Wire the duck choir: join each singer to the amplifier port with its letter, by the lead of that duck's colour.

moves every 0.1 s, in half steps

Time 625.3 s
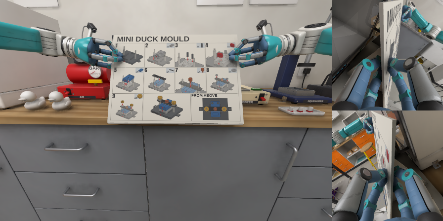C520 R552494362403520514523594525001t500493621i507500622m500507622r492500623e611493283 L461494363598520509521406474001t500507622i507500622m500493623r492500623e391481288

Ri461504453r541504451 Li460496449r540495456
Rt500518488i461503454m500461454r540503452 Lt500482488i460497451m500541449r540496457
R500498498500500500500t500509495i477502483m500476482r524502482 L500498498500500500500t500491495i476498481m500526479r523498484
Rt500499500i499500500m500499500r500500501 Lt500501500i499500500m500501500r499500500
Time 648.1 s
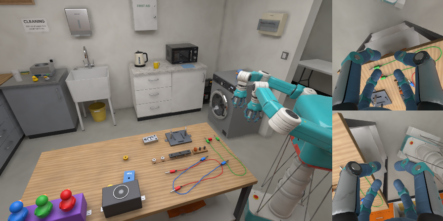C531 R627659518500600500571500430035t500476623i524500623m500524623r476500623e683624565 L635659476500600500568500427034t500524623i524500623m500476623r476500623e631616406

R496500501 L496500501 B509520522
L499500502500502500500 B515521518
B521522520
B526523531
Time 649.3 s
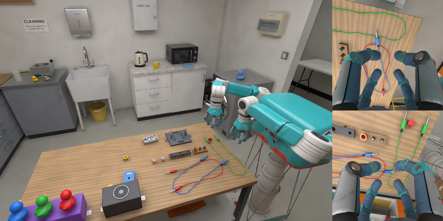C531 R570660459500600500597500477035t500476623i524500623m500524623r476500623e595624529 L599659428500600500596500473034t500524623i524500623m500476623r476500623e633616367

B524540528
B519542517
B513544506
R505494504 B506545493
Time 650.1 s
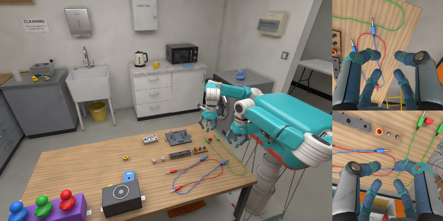C531 R563659451500600500599500483035t500476623i524500623m500524623r476500623e581624520 L593659422500600500598500478034t500524623i524500623m500476623r476500623e630616361

hold
hold
hold
hold
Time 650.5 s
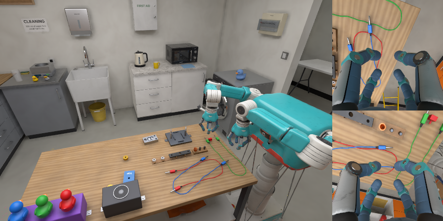C531 R563659448500600500599500485035t500476623i524500623m500524623r476500623e579624517 L593659420500600500598500480034t500524623i524500623m500476623r476500623e633616359

hold
hold
R494506500t500497500i503500500m500503500r497500500 L495510523t500503500i503500500m500497500r497500500 B500500502
R485518493 L485524541
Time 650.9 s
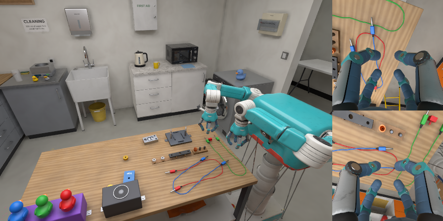C531 R562661449500600500599500484037t500475623i525500623m500525623r475500623e580624518 L592661423500600500598500480036t500525623i525500623m500475623r475500623e631616361

R478526489500502500500 L473538554
R473526492 L471550564500502500500m500499500
R477526493 L477562560
R477528493500502500500 L483572547499502502500
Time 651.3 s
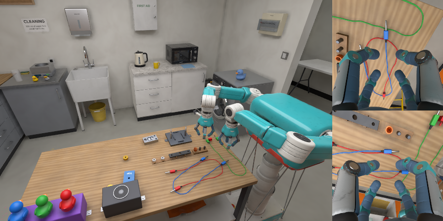C531 R556667446500600500599500483040t500473623i527500623m500527623r473500623e579627514 L586673435500600500598500479040t500527623i527500623m500473623r473500623e625622372

R477526493 L490580524
R481522494500502500500 L497578510
R485518495499502502500 L501562503500502500500
R488512498 L504544501
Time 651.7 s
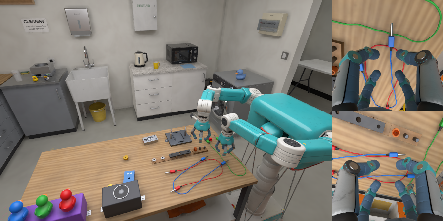C531 R552672445500600500598500482040t500473623i527500623m500527623r473500623e579631512 L585689437500600500598500478040t500527623i527500623m500473623r473500623e622631375

R494506500 L502522501
hold
hold
hold
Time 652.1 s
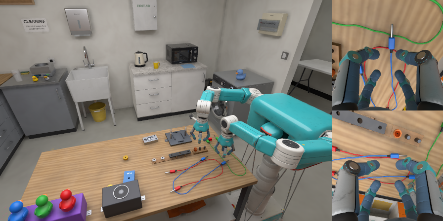C531 R551673445500600500598500482040t500473623i527500623m500527623r473500623e579631511 L585691437500600500598500478040t500527623i527500623m500473623r473500623e622632375

L509520499
L516544495
L519556493
L518552495e501522490
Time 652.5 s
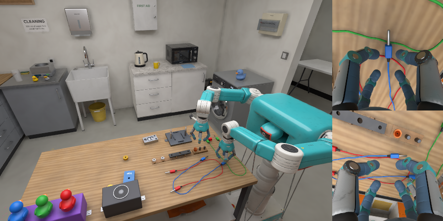C531 R551673445500600500598500482040t500473623i527500623m500527623r473500623e579631511 L588700436500600500598500478040t500527623i527500623m500473623r473500623e622637373

L513542500
L504530499
L502526501
L502522501
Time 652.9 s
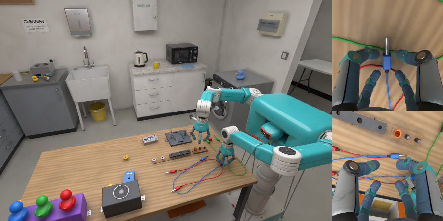C531 R551673445500600500598500482040t500473623i527500623m500527623r473500623e579631511 L589708436500600500598500478040t500527623i527500623m500473623r473500623e621640373

L502512501
L502502501
hold
hold
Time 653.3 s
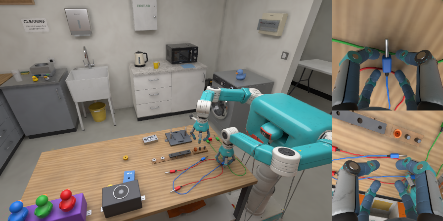C531 R551673445500600500598500482040t500473623i527500623m500527623r473500623e579631511 L589709436500600500598500478040t500527623i527500623m500473623r473500623e621641373

Lt500492500i492500500m500509500r508500500
L502498501t500488500i488500500m500512500r511500500
Lt500488500i488500500m500512500r511500500
Lt500492500i489500500m500506500r512500500
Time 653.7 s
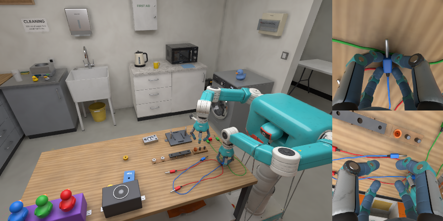C531 R551673445500600500598500482040t500473623i527500623m500527623r473500623e579631511 L589709436500600500598500478021t500517624i519500624m500482624r481500623e621641373

Lt500499500i497500499m500503499r501500500
Lt500486491i479500487m500521487r518500489
Lt500474481i464500470m500537471r533500473
Lt500468473i458500458m500543458r541500460
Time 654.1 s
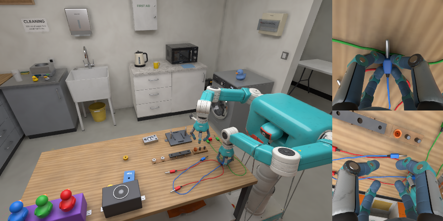C531 R551673445500600500598500482040t500473623i527500623m500527623r473500623e579631511 L589709436500600500598500478017t500515622i516500623m500484623r484500622e621641373

Lt500469475i459500460m500542460r540500462
L502498501
Lr539500463
Lt500471477
